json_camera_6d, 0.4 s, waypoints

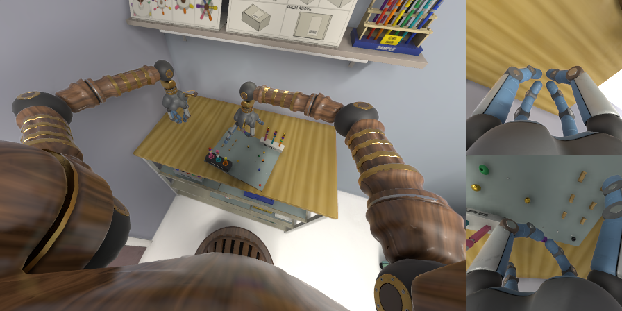R 70 -136 935, 0 53 85, -54 -71 45, 9, tips 0 -14 163, 131 0 168, 0 15 163, -132 0 169. L -303 -219 919, 0 54 84, 87 41 -27, 19, tips 0 20 179, 20 0 179, 0 -19 179, -19 0 179. Base. Camera 1619, 0 -54 -84
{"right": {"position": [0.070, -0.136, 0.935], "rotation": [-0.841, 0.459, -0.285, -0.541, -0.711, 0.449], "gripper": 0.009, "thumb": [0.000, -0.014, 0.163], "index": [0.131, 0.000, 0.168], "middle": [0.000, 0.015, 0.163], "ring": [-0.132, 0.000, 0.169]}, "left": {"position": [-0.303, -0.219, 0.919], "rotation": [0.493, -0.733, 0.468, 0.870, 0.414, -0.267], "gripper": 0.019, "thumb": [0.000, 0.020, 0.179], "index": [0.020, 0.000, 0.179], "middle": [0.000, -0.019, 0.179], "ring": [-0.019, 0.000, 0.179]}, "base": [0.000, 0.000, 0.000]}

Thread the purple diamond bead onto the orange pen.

{"right": {"position": [0.032, -0.120, 0.831], "rotation": [-0.871, 0.417, -0.258, -0.490, -0.737, 0.466], "gripper": 0.000, "thumb": [0.000, -0.013, 0.162], "index": [0.132, 0.000, 0.168], "middle": [0.000, 0.012, 0.161], "ring": [-0.138, 0.000, 0.164]}, "left": {"position": [-0.303, -0.219, 0.919], "rotation": [0.493, -0.733, 0.468, 0.870, 0.415, -0.267], "gripper": 0.019, "thumb": [0.000, 0.020, 0.179], "index": [0.020, 0.000, 0.179], "middle": [0.000, -0.019, 0.179], "ring": [-0.020, 0.000, 0.179]}, "base": [0.000, 0.000, 0.000]}
